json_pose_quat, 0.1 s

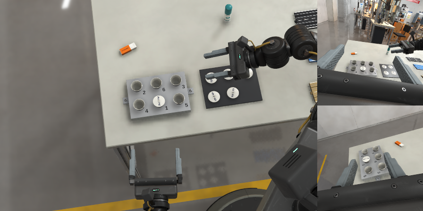R 454 -333 219, 80 49 -36, 53 -85 2, 60. L 441 15 335, 52 -85 -7, -86 -52 -4, 110. Camera 208 252 1642, 21 -26 -94, -87 -49 -6
{"right": {"position": [0.454, -0.333, 0.219], "rotation": [0.147, -0.791, -0.233, -0.546], "gripper": 0.060}, "left": {"position": [0.441, 0.015, 0.335], "rotation": [0.324, 0.631, -0.371, 0.600], "gripper": 0.110}}

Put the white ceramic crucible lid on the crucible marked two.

{"right": {"position": [0.478, -0.300, 0.184], "rotation": [0.144, -0.818, -0.255, -0.496]}, "left": {"rotation": [0.324, 0.630, -0.371, 0.600]}}
